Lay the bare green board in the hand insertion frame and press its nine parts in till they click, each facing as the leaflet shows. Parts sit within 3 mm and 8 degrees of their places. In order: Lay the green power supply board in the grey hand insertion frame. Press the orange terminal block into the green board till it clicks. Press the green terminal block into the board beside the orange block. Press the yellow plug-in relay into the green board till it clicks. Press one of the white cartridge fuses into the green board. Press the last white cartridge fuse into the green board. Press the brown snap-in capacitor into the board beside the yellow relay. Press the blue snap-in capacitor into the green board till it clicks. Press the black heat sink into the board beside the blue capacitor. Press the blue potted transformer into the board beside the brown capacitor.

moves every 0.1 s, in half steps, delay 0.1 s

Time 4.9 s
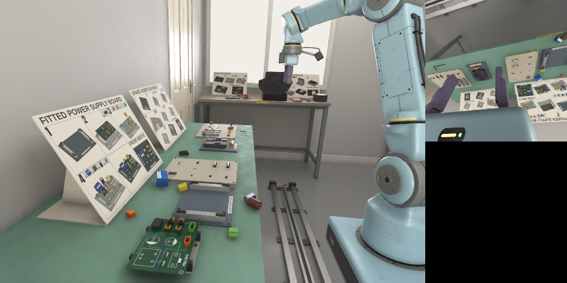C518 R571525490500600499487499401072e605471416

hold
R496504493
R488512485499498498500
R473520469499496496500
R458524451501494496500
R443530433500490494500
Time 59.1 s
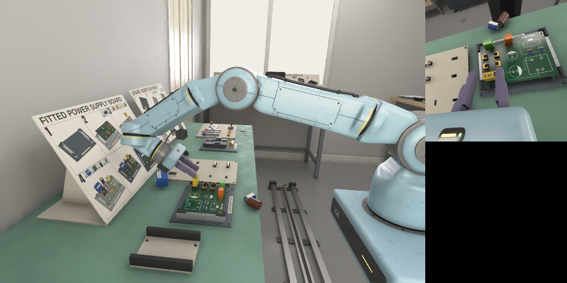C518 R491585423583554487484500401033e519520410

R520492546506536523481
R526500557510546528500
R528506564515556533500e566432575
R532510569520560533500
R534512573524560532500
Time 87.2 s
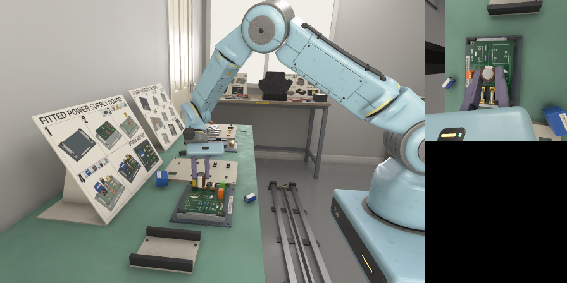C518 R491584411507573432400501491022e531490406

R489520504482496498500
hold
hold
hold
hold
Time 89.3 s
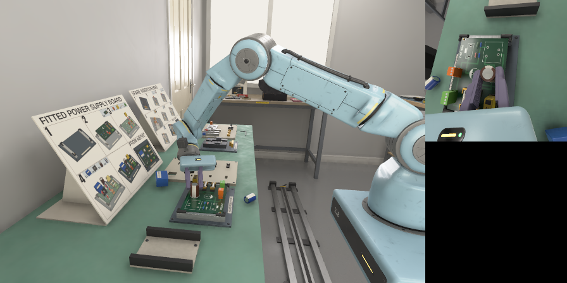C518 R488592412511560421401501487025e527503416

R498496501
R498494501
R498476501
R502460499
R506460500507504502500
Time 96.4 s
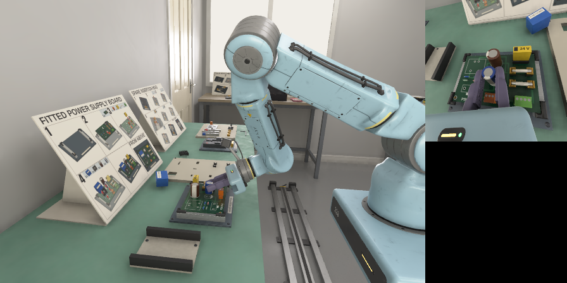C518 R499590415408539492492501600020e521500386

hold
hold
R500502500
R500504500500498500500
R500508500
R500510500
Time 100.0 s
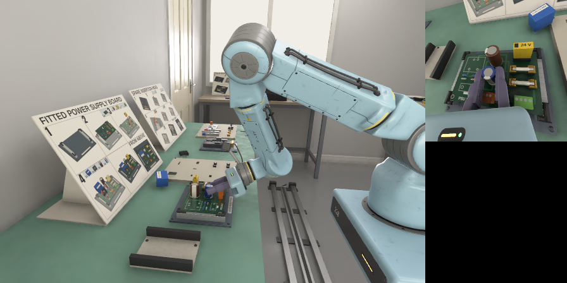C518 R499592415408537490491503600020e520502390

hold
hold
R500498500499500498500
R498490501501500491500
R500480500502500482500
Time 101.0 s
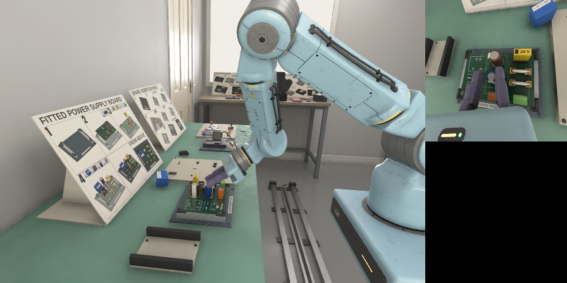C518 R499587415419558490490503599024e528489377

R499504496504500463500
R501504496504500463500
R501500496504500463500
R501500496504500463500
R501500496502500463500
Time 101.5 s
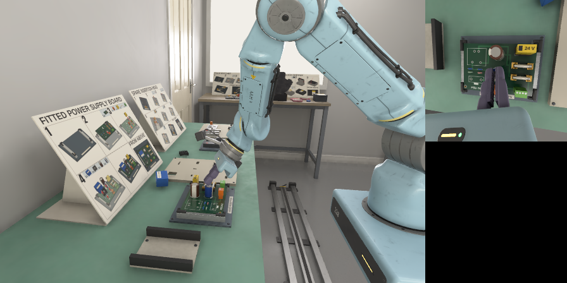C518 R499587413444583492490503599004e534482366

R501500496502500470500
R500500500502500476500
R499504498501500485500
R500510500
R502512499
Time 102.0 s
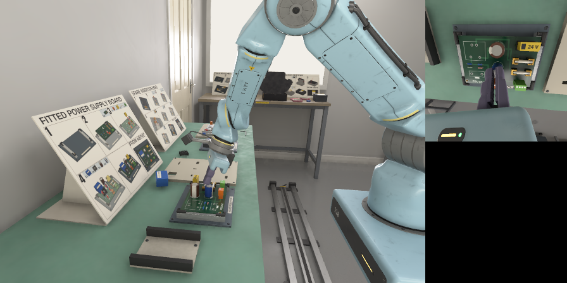C518 R499587413467594494491503600004e535481363

R500512500
R500512500
R499518498
R501522496500500500497
R499524498
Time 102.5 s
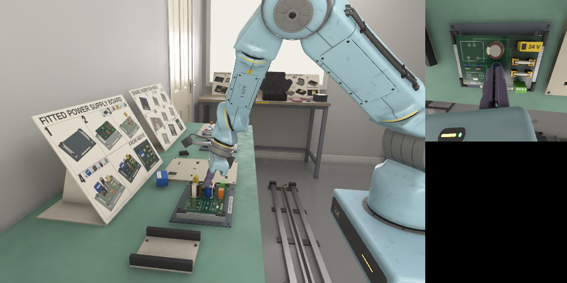C518 R499590413467594494491503600001e534482363

hold
R500524500
hold
hold
hold
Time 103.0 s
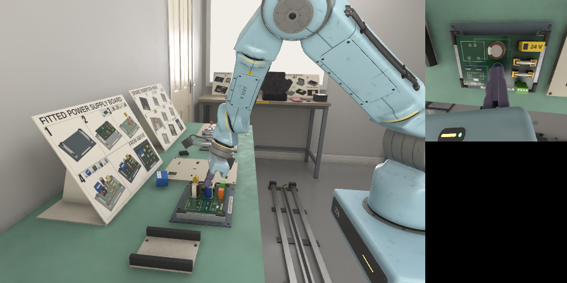C518 R499590413466594494491503600000e534482363

hold
R500508500
R498492501499498498500
R496480512501494497500
R492470526502486495507
R483472548502474489500
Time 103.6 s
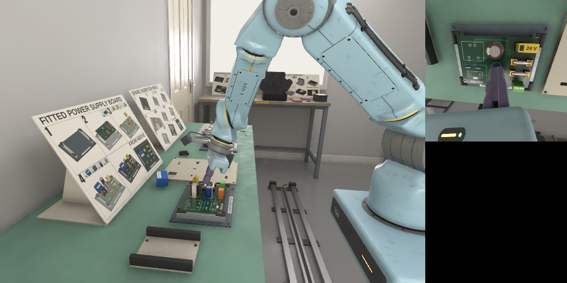C518 R498587414468594493488503599000e535481364

R483482555502472487500
R491492535501484491500
hold
hold
hold
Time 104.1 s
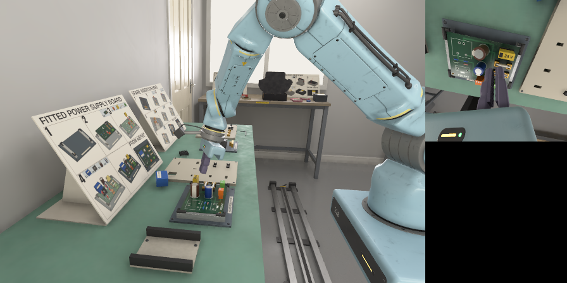C518 R496583422476596490473503596004e534481371

R496500512501494497538
R491500529502484493500
R483502555506472487500
R477502575509460482500
R469504595513450476500
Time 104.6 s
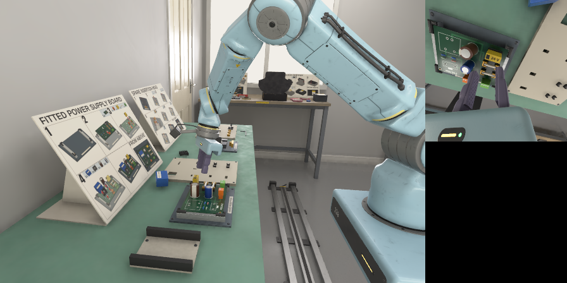C518 R493584431484598490459502591038e531483376

R466508611517442475500
R466512615522438478500
R464514618524438479500
R464518616528438482500
R463520614529438486500
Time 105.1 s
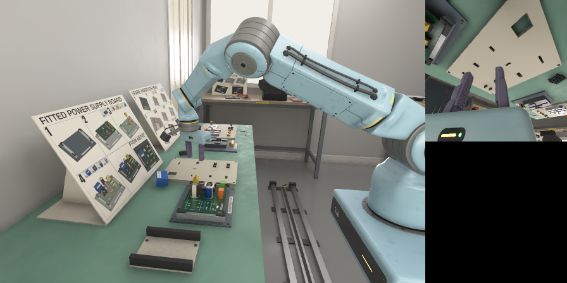C518 R484586461507600506417503556042e523499395

R464518616530438490500
R464518616532438493500
R463518619533436497500
R462516612532438502500
R466516605531444504500
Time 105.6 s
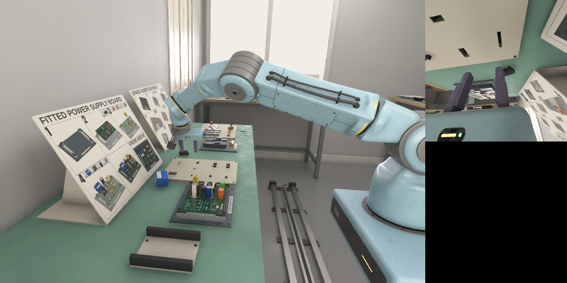C518 R474592493502593537400501501042e520515411

R472514586525454506500
R480514558516468505500
R487510536510480505500
R493508517506490504500
R498502505503496501500
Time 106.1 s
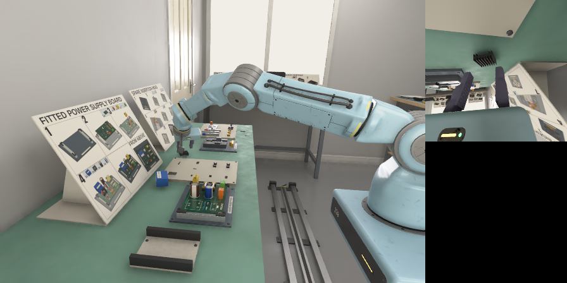C518 R469596510484586549405500469042e524522425

hold
hold
R500514500
R500526500
R500532500
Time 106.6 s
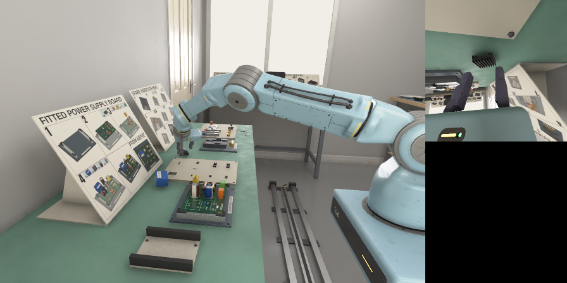C518 R469598510484585550405500468042e524523425

R503524501
R503518501
R503514501
R502508499
R502502499500500500460
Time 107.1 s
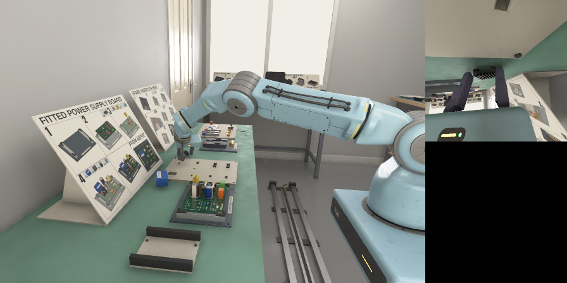C518 R469603511484585550405500468042e524527426

R500498500500500500460
R500500500500500500461
R500500500
hold
hold
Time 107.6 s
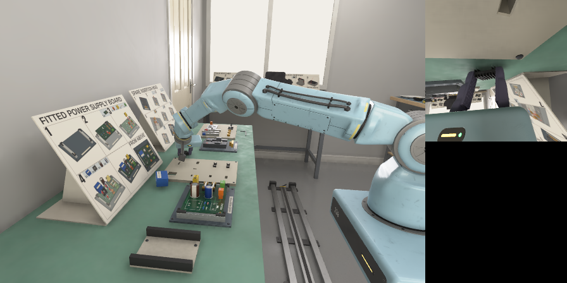C518 R470603511484585550405500468034e524527426

R500498500
R500484500
R499468498e499482492
R504462486496496499500e500468487
R509468471489492498500e507454489
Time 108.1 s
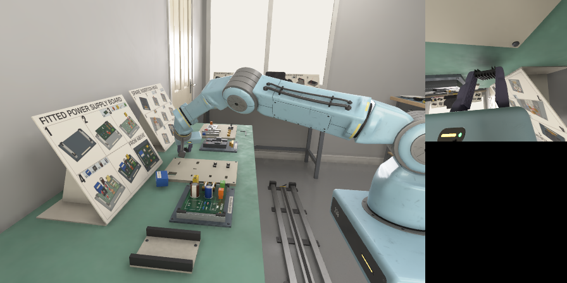C518 R469599510483585549405500468034e524525425

R516470448480486492500e514436491
R525472424472480486500
R530472403466474482500
R533474387461468479500
R535474380460466476500
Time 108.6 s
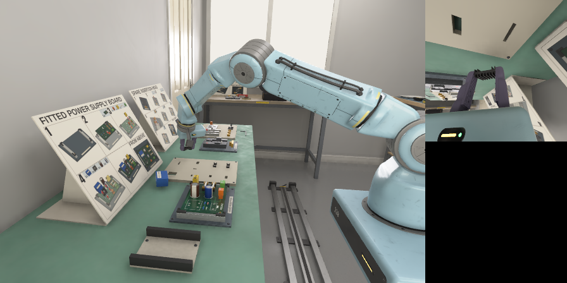C518 R475591491486596526413500451034e528507422

R537472379459466472500
R536472378461466467500
R536472378463466466500
R536472378467466465500
R537470379468466462500
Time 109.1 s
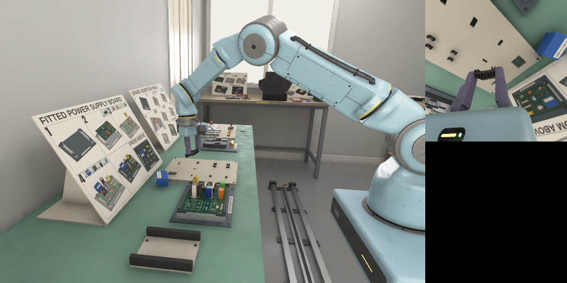C518 R485583458510599490432500426034e532494416

R537472379471466459500
R536472378473466459500
R537478379475466458500
R536484382479468457500
R535492380482466453500
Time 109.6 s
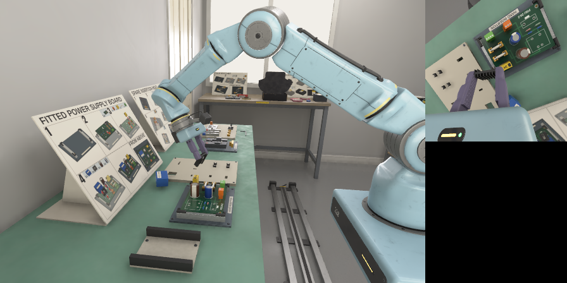C518 R495575426550583477458499409034e530490404

R535500380484466455500
R533516392488470458500
R527534412492476465500
R518554437495482474500e467554454
R512560460499488484500
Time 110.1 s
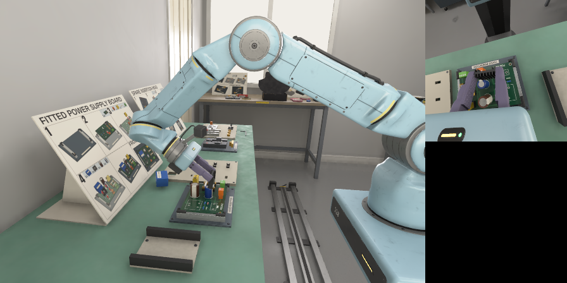C518 R503579399581557486484499401034e523497390

R506540481
hold
hold
R500500500500500500500
hold
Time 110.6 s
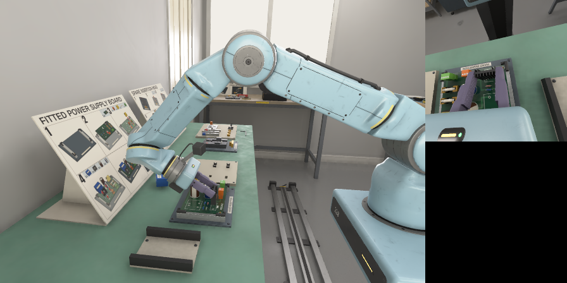C518 R504586395584553489487500401034e519504385

R499506503
R499514503
R499516503
R500512500
R500510500
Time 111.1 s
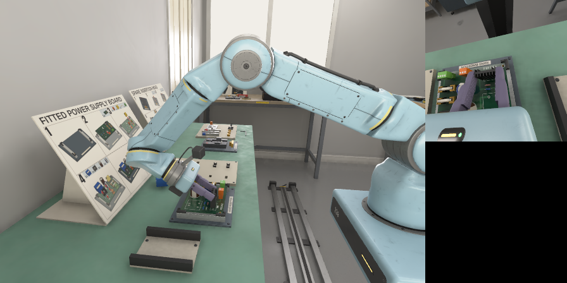C518 R504589395584553489487500401034e519506386

R500512500
R500512500
R500516500498500501500
R500520500
R501522502
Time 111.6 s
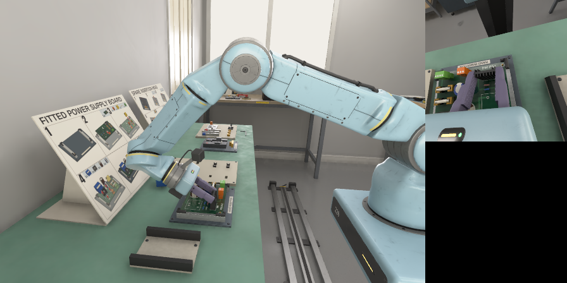C518 R504590395585552489487500401034e518508386

R501524502
hold
hold
R500510500499500503500
R500500500500500500510
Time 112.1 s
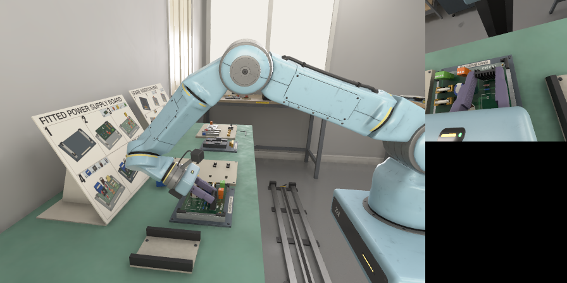C518 R504590395585551489487501401034e518508386

R500498500500500500505
hold
hold
hold
hold
R499496498
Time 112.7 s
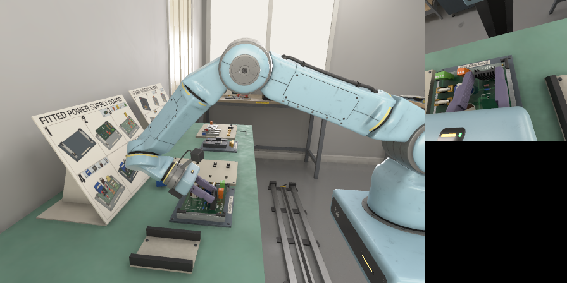C518 R504590395585551489486501401039e518508386

R499478498
R498462501501500502500
R491466510500506506500
R479476520501516510500
R460488537505530520500
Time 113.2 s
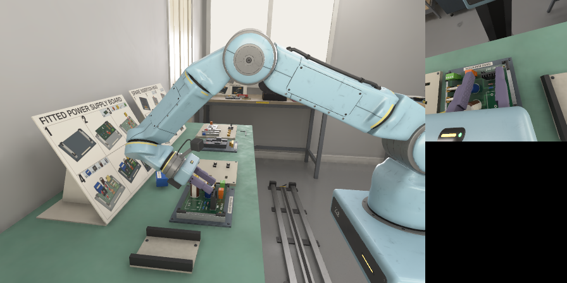C518 R502584396583554486483501401039e520503386

R440492554509542531505
R427498570513552538500
R417500577518560540500
R413504580523562541500
R412506581529562541500
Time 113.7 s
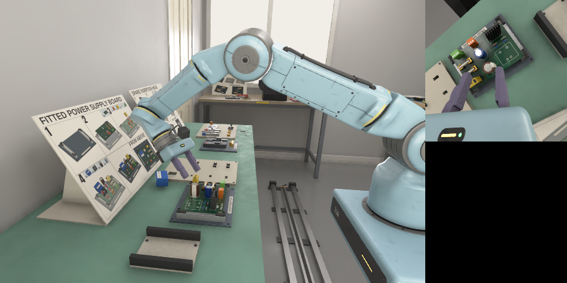C518 R484582413550578464441500419044e522502399

R412512581531562536500
R410516582534562533500
R422518573534556526500e488524496
R432516561532548521500
R451516542524534515500
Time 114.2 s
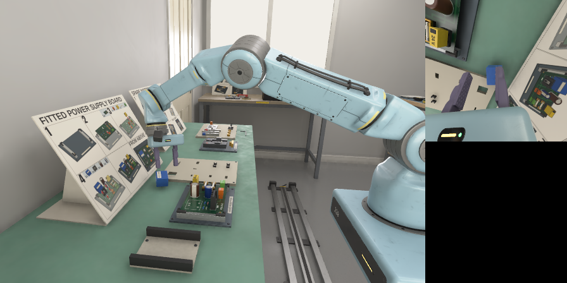C518 R462585434507597475408497460044e521506404

R469516527516522509500
R486508513
R495504504503504501500
hold
hold
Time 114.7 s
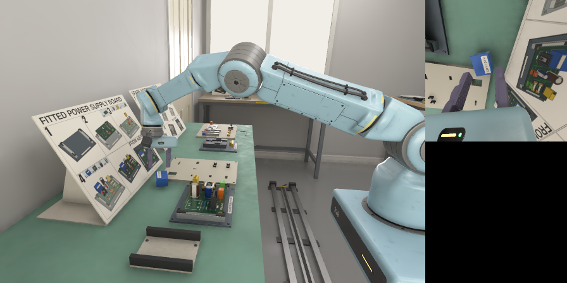C518 R456588439499599484404495473044e519511403

R506512500
R511526502
R509534501
R503536501
R500536500
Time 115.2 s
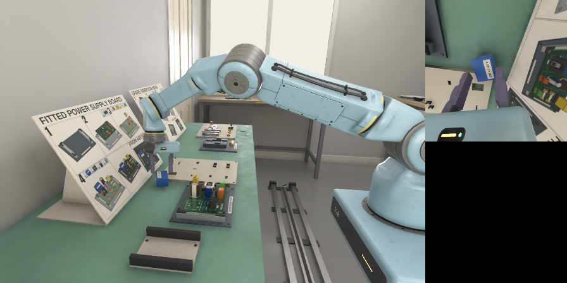C518 R458593439499599484404495473044e519511403

R503536501
R504528501
R503516501
hold
R500502500502500499460
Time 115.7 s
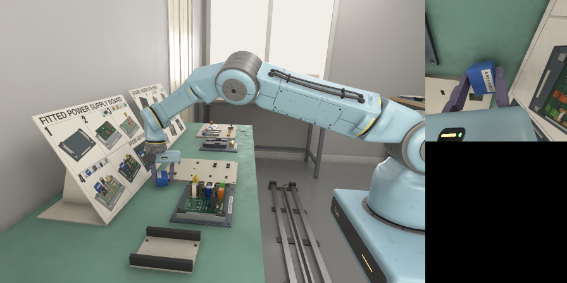C518 R458600440499599484404495473044e518515403

R500500500502500499460
R500500500500500500460
hold
hold
hold
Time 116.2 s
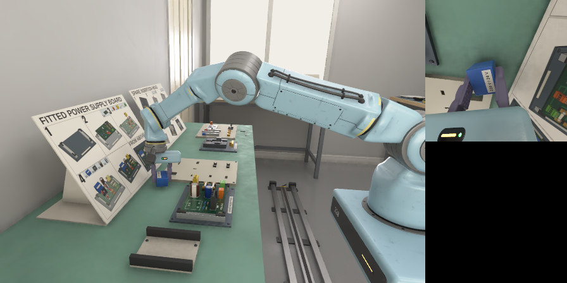C518 R458600440499599485404495473036e518515403

R500498500
R500484500
R502468499500498500500
R505464496500492500500
R508472493500484500500
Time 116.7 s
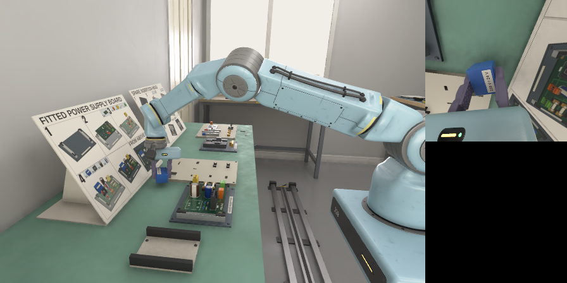C518 R458596440499599485404495472036e518513403

R514478485497468499500
R522478478497454497500
R530480471496440495500
R533480466496430495500
R534482465498428494500
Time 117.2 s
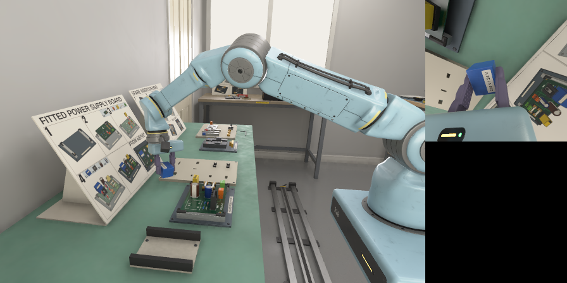C518 R464591434508598484423495436036e521506401

R536482464498426494500e510466473
R534482465498426494500
R534482465500428494500
R534482465502426493500
R536480462502426493500
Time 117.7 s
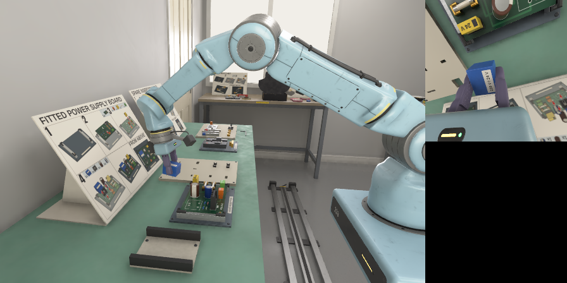C518 R473586425521597492481496402036e524496396

R536482464502426493500
R536482464502426495500
R534484465502428495500
R534486465504428494500
R534488465505428496500
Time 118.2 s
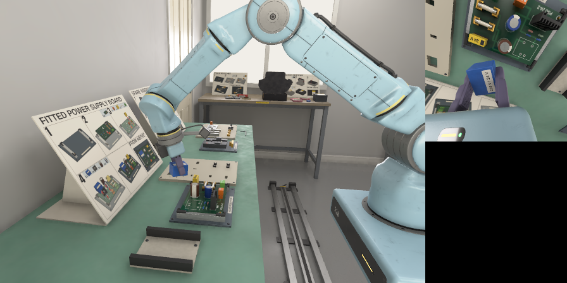C518 R483582415525596511548497412036e531484387

R536492464506426498500
R536498464506426498500
R533506466506428498500
R529520469506438498500
R525534474504450501500
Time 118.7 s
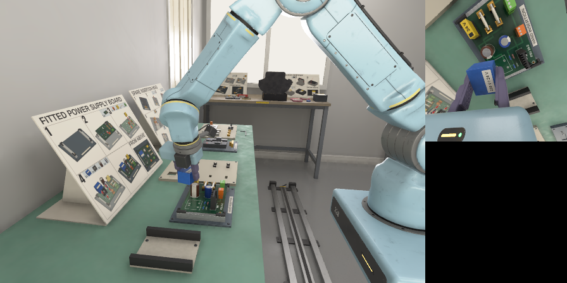C518 R492582405513595529593499463036e539473379

R517548482503464501500
R511552490502478499500
R507534496502490499500
hold
hold
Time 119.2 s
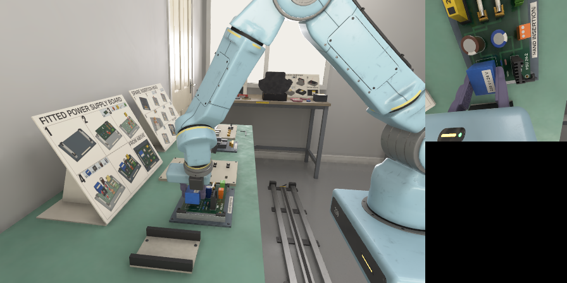C518 R496592402505594534599499487036e538476374

hold
R498508501498498501500
R498514501
R499514503
R500510500
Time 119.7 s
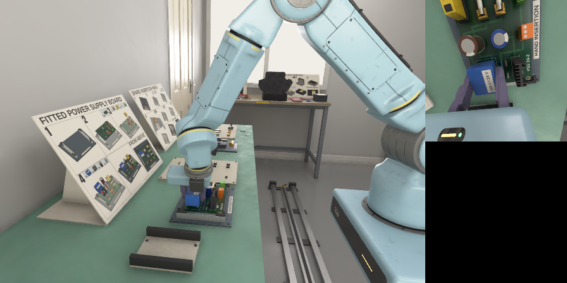C518 R496594402505594533599499488036e537477374

R500508500
R500508500
R500508500
R500512500
R500514500
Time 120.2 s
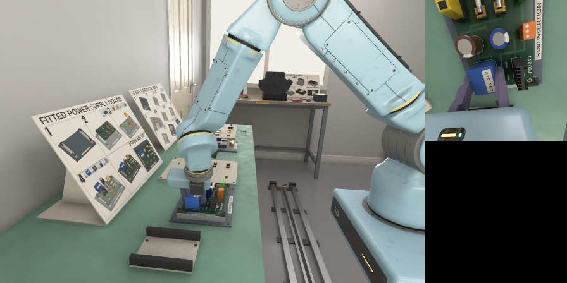C518 R496596402504594533599500488036e536478374

R500518500
R500520500
R500524500
hold
R501526502
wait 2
R500512500
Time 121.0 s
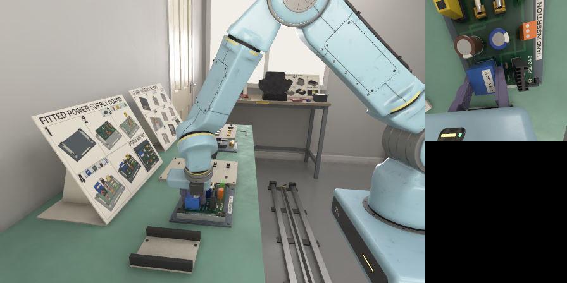C518 R496596402504594533599500488036e535478374

R500502500500500500510
R500498500500500500504
hold
hold
R500496500
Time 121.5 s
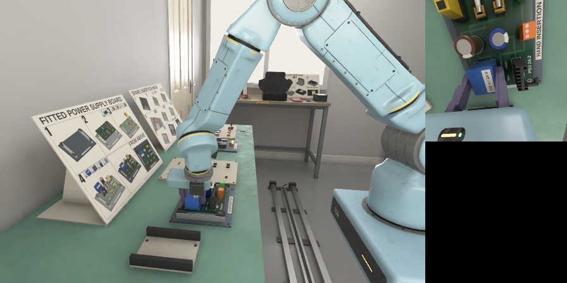C518 R496596402504594533599500488040e536478374

R502484499
R502472499e517482494
R500464500
R502460499502500499500
R512460498512500498500
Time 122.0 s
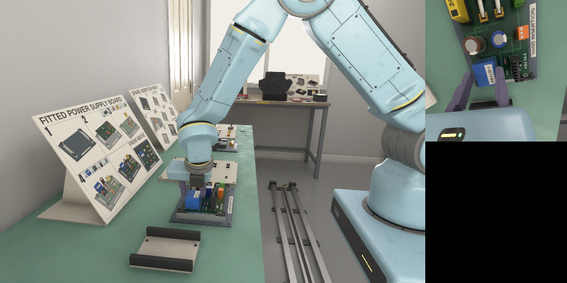C518 R496589402504594533599500488040e539475374

R525462492524500496500
R542470486540500495500e521496419
R554476484552500493520e516508412
R544482487549500494500e509516423
R529488492535500497500e505516439
